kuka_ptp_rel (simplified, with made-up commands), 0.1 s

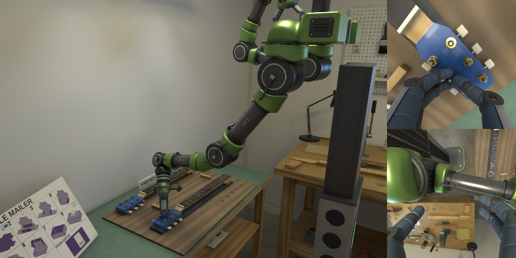R joints 14 93 114 9 104 -9, 221 -275 1747, -17 4 -98, 99 0 -17, 90, tips 0 -54 146, 12 53 147, -12 53 147. L joints -6 29 48 -28 -105 -46, 574 221 928, 0 0 -100, -62 78 0, 0, tips 0 10 145, 12 -6 146, -12 -7 146. Torso joints 836. Base. Camera -215 1189 1672, 53 -81 -27, -84 -55 1

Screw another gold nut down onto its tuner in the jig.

R: GRIP(90.1)
L: PTP_REL {A1 -0.37, A2 -1.17, A3 2.00, A4 -2.01, A5 1.60, A6 -4.44}
